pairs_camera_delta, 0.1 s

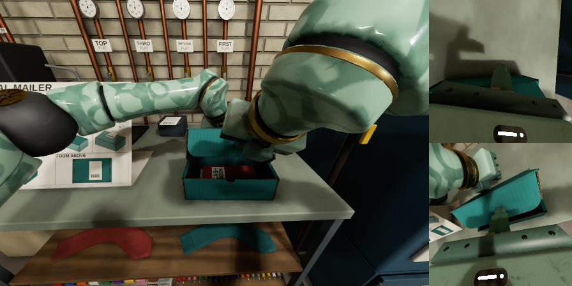R 57 4 303, -12 26 96, 96 26 5, 0. L 50 0 486, 30 56 77, 95 -10 -30, 0. Base. Head 5 28. Camera 1154, 0 -88 -47

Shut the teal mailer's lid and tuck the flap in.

R: position x=-6 y=+11 z=+7 rotation rx=+0.0 ry=-2.2 rz=-1.2 grip=+1 | L: position x=+1 y=+1 z=-1 rotation rx=+0.3 ry=-0.2 rz=+0.0 grip=+1 | base forward=+0 left=+0 turn_left=+0.0
